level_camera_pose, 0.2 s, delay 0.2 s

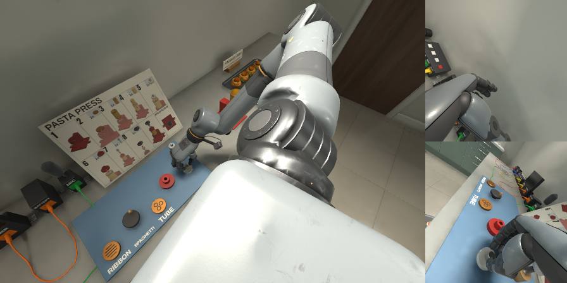R -106 629 324, -1 100 0, -85 -1 -52, 16, tips 17 30 124, 25 62 125, 6 64 124, -13 40 67. L -509 185 -68, 7 -4 100, 93 -36 -8, 96, tips 17 13 122, 29 -106 123, 6 -107 125, -18 -107 121. Base. Head -56 55. Camera 680, 0 82 57, 100 0 0
R474657331499600500415499448016t500500500i500500500m500500500r500500500 L373546233507496600593464492096t500500500i500500500m500500500r500500500 B500500500 E500500

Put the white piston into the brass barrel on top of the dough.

R473660331499600500415499448000t500502499i500496499m500492500 E501500
